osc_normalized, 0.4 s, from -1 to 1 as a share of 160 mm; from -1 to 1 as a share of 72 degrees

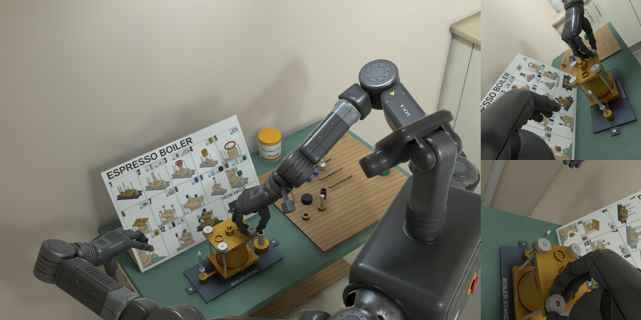R 442 -86 156, 2 2 -100, 85 53 3, 16, tips 14 31 124, 24 62 125, 5 62 125, -10 42 56, -22 42 51. L 596 194 208, -4 -28 -96, 10 95 -28, 96, tips 15 12 123, 21 -106 124, 4 -106 125, -13 -107 122, -28 -104 102. Base. Camera -147 727 1281, 45 -60 -66, -83 -56 -6

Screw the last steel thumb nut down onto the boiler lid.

[0.006, 0.001, -0.001, -0.005, 0.001, -0.652, 0.97, 0.000, 0.000, 0.000, 0.000, 0.000, 0.000, 0.000, 0.000, 0.000, 0.000, 0.000, 0.000, 0.000, 0.000, 0.000, 0.000, 0.000, 0.000, 0.000, 0.000, 0.000, -1.00, 0.000, 0.000, 0.000, 0.000, 0.000, 0.000, 0.000, 0.000, 0.000, 0.000, 0.000, 0.000, 0.000, 0.000, 0.000, 0.000, 0.000, 0.000]
